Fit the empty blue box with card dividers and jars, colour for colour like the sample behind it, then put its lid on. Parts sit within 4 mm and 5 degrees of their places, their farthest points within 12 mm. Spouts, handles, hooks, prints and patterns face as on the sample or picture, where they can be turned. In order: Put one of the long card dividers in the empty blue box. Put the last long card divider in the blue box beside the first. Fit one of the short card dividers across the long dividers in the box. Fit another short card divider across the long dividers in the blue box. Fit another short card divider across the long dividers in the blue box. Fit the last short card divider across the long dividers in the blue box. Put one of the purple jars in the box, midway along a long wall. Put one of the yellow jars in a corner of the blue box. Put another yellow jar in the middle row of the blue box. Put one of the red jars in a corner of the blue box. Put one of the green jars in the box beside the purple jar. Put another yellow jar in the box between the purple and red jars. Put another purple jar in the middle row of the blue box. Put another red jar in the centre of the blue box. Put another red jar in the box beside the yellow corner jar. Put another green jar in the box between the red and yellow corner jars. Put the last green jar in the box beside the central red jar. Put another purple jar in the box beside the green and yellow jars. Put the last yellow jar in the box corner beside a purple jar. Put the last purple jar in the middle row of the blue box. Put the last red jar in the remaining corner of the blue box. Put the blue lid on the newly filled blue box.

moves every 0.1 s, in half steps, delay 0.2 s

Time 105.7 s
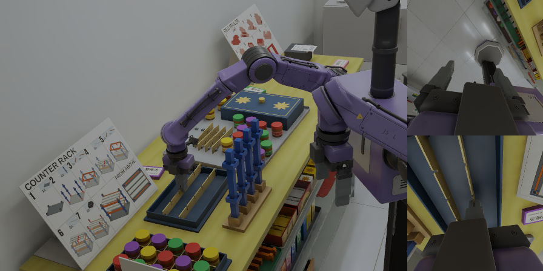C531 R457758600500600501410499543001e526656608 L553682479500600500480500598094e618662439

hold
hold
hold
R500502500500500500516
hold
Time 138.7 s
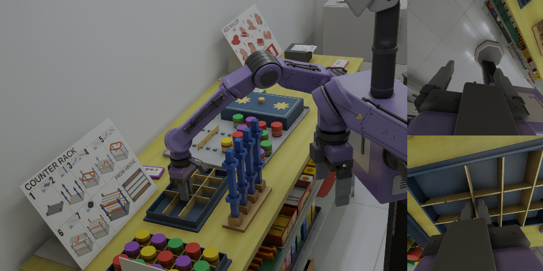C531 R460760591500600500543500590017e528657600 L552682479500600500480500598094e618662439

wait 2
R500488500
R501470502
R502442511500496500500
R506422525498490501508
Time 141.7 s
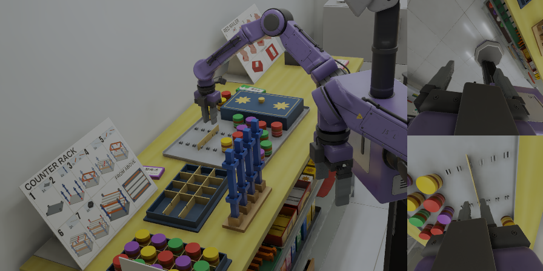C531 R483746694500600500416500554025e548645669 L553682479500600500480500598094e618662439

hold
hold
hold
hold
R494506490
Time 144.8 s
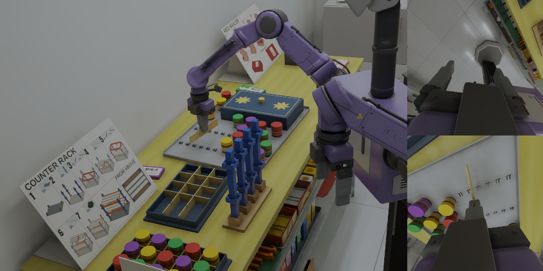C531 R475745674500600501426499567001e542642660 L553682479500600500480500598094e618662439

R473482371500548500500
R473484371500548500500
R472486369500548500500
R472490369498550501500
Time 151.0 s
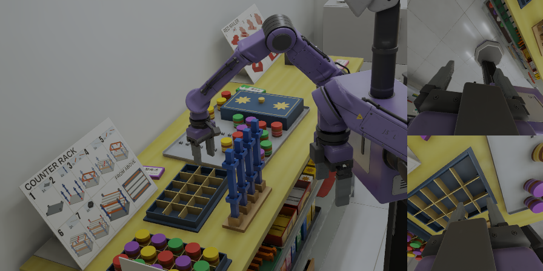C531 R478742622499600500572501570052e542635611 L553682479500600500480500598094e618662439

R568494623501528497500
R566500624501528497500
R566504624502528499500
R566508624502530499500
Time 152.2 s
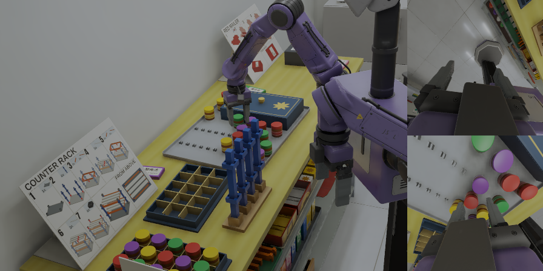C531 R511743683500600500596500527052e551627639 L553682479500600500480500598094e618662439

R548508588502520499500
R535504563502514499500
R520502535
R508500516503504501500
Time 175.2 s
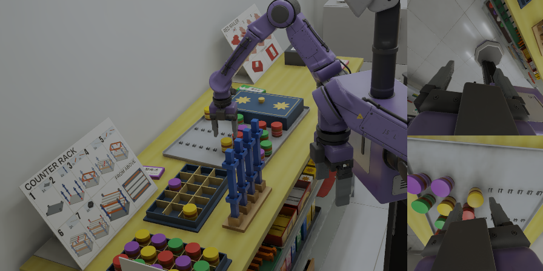C531 R496749666501600500404500528064e551632652 L553682479500600500480500598094e618662439

R502522499
hold
hold
R500502500
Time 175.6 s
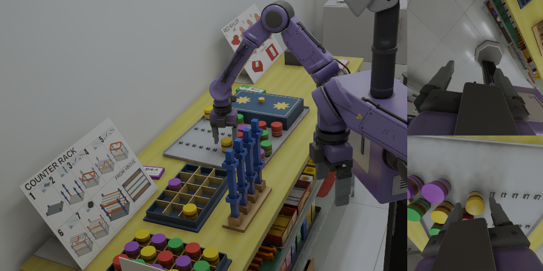C531 R496756666501600500404501528064e547635653 L553682479500600500480500598094e618662439

hold
R500500500500498500460
R500500500500498500460
R500500500500500500460
R500500500501500502490
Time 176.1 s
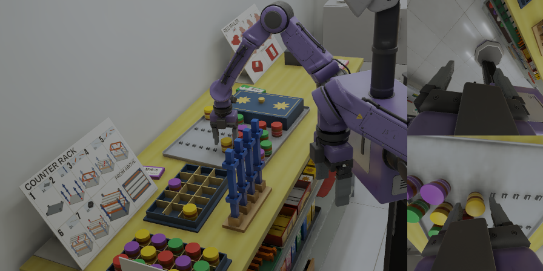C531 R496756666501600500404500528052e546635653 L553682479500600500480500598094e618662439

R500500500500500500490
R500500500500500500490
hold
hold
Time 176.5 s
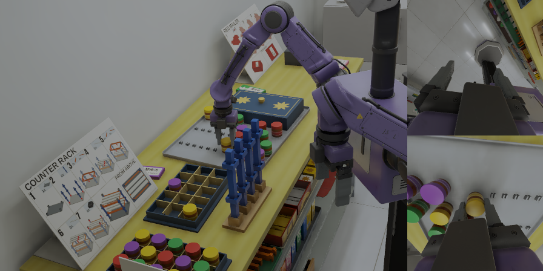C531 R496756666500600501404500527042e546635653 L553682479500600500480500598094e618662439

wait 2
R500488500
R500472500
R500444500
R501420497
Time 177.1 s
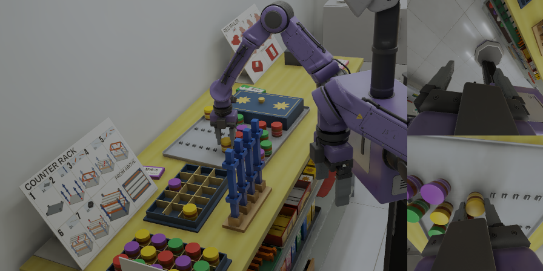C531 R496756666500600500404500528042e546635653 L552682479500600500480500598094e618662439

R494400483
R484396463
R466418431500502500500
R454448404
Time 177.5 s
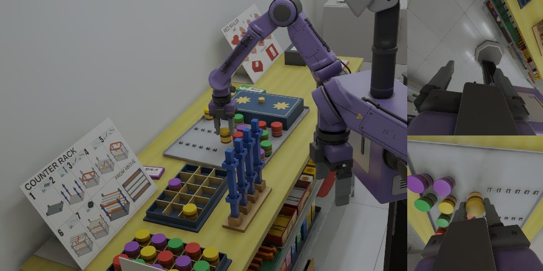C531 R496743665500600500404500528042e553630651 L553682479500600500480500598094e618662439

R444476384
R440490377
R440502375500502500500
R441512376
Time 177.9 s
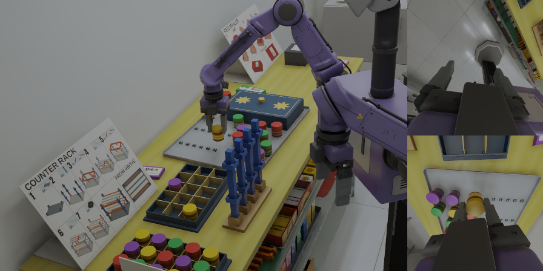C531 R488734650500600501404500528042e554627642 L553682479500600500480500598094e618662440

R442524378498502501500
R443532380498502501500
R444536384
R449536393e452544435
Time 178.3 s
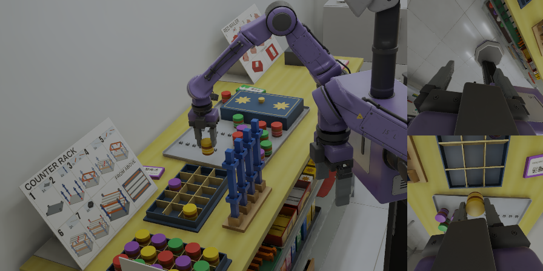C531 R478736630501600501404500529042e546630632 L553682479500600500480500598094e618662439

R460530417
R472522440
R484512467
hold
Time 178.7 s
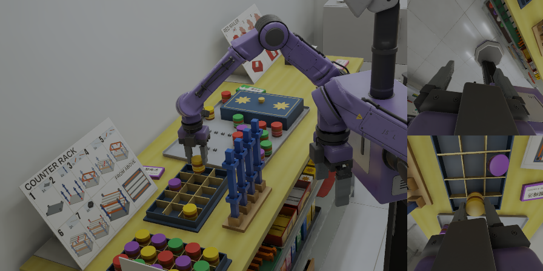C531 R470742613501600501405501530042e538637622 L552682479500600500480500598094e618662440

hold
hold
hold
R500508500498502501500
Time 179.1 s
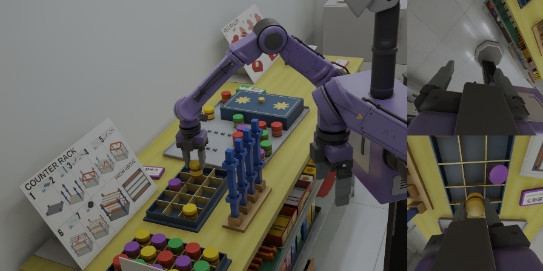C531 R469743610500600501405500530042e536639619 L553682479500600500480500598094e618662440

R498520501
R498542501
R498556501
R500556500
R500546500
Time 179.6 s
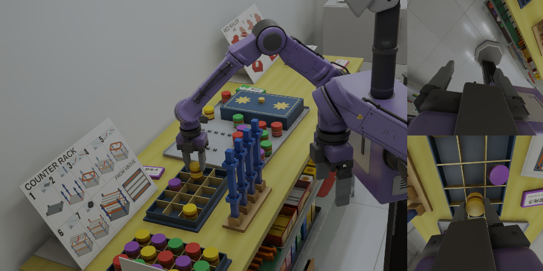C531 R469746610500600500405500531042e535640620 L553682479500600500480500598094e618662440

R502530499
R502518499500500500514
hold
R500504500
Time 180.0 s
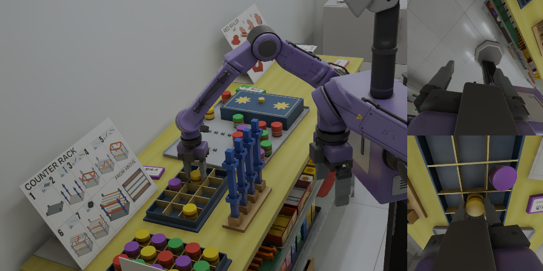C531 R469754610500600500405500531042e532644619 L552682479500600500480500598094e618662440

hold
hold
hold
R501486502
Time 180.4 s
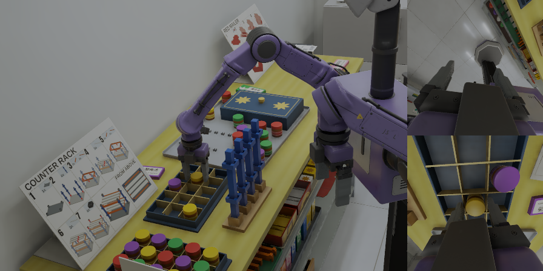C531 R469755610500600500405500531056e531645619 L553682479500600500480500598094e618662440

R501468502
R502440511498504501500
R505422527498510501507
R513428563495522503500
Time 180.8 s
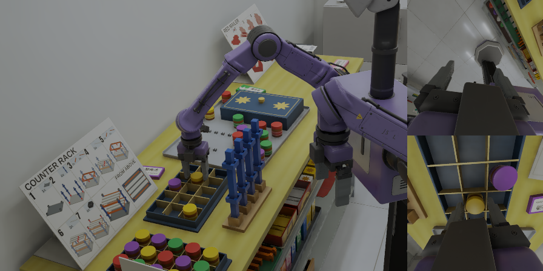C531 R469752610500600500405500531056e532644619 L552682479500600500480500598094e618662440

R520448600490532504500
R525472626489542505500
R526484639487544506500e533474576
R527490641490546506500
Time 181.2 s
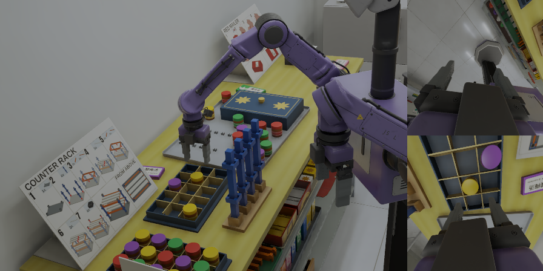C531 R471742621498600497410499543063e538636625 L553682479500600500480500598094e618662440

R527490641490546506500
R529490640491548508500
R527490641491548508500
R526490644492548510500
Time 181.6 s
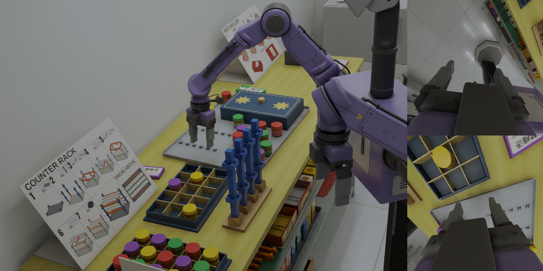C531 R475740644492599491424500565063e544633638 L553682479500600500480500598094e618662440

R525490645492546510500
R526490644493546511500
R526492644493546511500
R525494645496548512500
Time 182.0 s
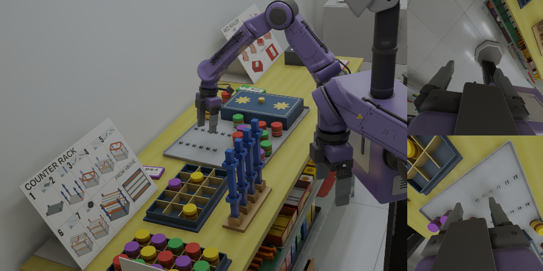C531 R480738668484598489444500583063e550632650 L553682479500600500480500598094e618662440

R525498645496548512500e521516553
R525504645496546512500e507518538
R526508647499546513500e495522529
R526510647499546513500e492528533
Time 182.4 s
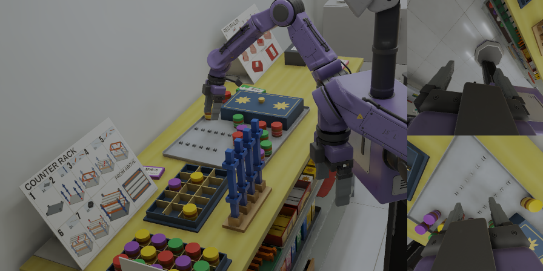C531 R484737691474596491468500595063e555634660 L553682479500600500480500598094e618662440

R526510647500548514500e493532538
R527512648501548513500e491538541
R527512648501548513500e495542545
R525512649501546513500e500548552
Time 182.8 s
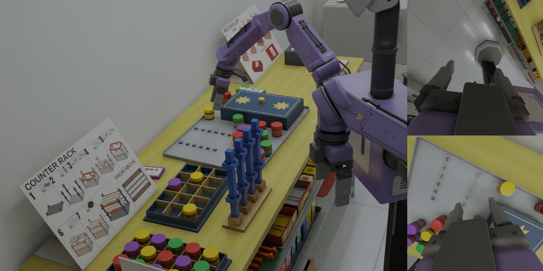C531 R488739715466594497494501600063e555638666 L553682479500600500480500598094e618662440

R525512649504546514500
R525512649504546514500
R527512648506548513500
R528512646506546513500
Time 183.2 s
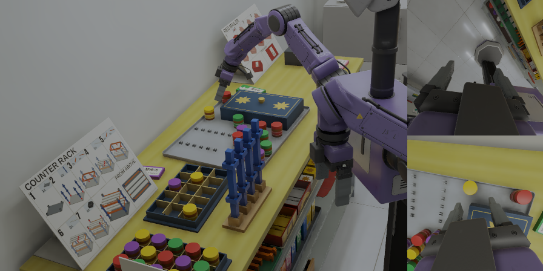C531 R493741740460591508520500598063e555645675 L553682479500600500480500598094e618662439

R527510637506544513500
R521508609506536510500
R514506579504526507500
R506502543
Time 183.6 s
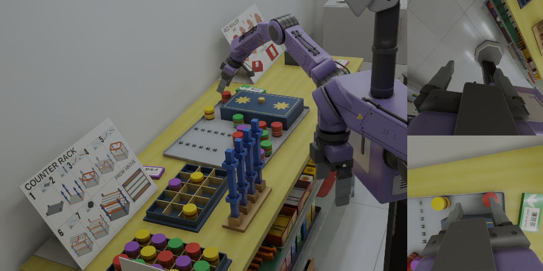C531 R498743763457588521544501590063e555656683 L553682479500600500480500598094e618662439

R501500521
hold
hold
hold
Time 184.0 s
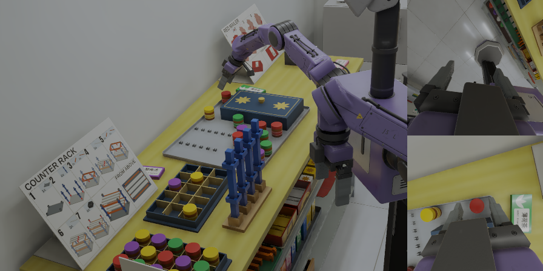C531 R499743771457587525552500586063e555663687 L553682479500600500480500598094e618662439

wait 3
R499500498
hold
R499500498
hold
hold
R500504500500504500500
R502510499500510500500
R503526501502518499500
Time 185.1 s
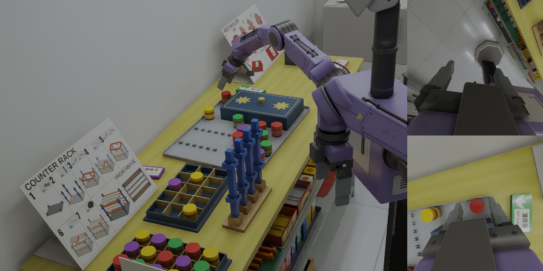C531 R499743771457587526552500585063e555663687 L553682479500600500480500598094e618662439

R501540502503524501500
R501550502
R500550500500512500500
R502540499
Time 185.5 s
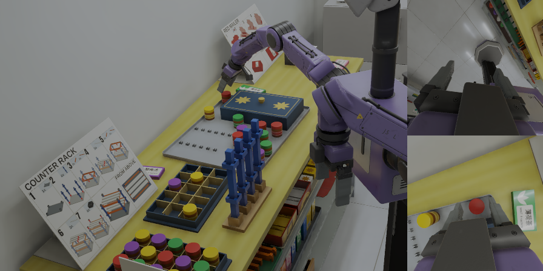C531 R499748771460586530560500580063e554663686 L553682479500600500480500598094e618662439

R502526499
R500512500
hold
hold
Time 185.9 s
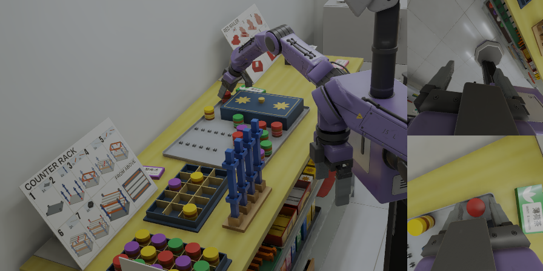C531 R499754771461587532563500578063e552667686 L553682479500600500480500598094e618662439

R500500500500500500460
R500500500500500500460
R500500500500500500460
R500500500500500500490
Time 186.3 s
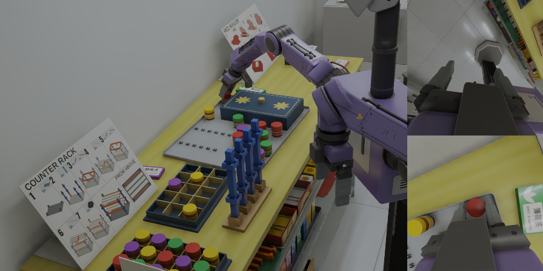C531 R499754771461587532563500578042e552667687 L553682479500600500480500598094e618662439

R500500500500500500490
R500500500500500500490
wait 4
R500488500
R500472500
R499442494500498500500
R496418482
R485412450500492500500
